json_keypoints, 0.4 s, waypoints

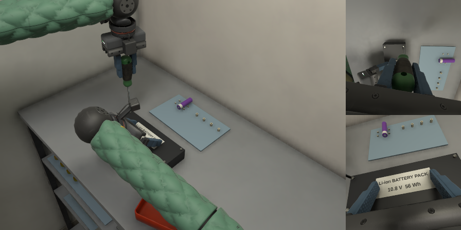R 827 -87 56, 61 -44 -65, -59 -81 0, 100. L 928 -14 197, 0 0 -100, 64 -77 0, 32. Base. Camera 208 -237 698, 74 8 -67, 14 -99 4
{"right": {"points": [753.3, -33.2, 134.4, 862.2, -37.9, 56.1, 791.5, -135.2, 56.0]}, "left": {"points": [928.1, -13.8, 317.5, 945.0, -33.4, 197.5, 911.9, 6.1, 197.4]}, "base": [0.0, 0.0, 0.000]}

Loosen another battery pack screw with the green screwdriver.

{"right": {"points": [753.4, -33.7, 130.4, 861.9, -37.9, 51.5, 791.3, -135.3, 51.4]}, "left": {"points": [929.7, -17.4, 317.9, 927.8, -27.4, 197.9, 932.0, -7.6, 197.9]}}
